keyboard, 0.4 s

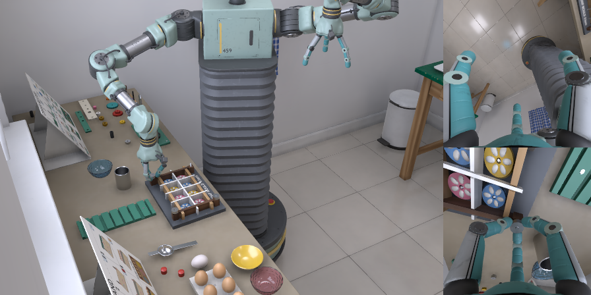R -278 1139 1482, 0 100 0, -97 0 -25, 19, tips 0 -18 146, 15 9 146, -15 9 146. L 358 694 1564, 0 100 0, -93 0 -37, 142, tips 0 82 147, 71 -41 147, -71 -41 147. Base. Camera 1200, 0 56 83, 100 1 0

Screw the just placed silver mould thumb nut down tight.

R> e51 x14
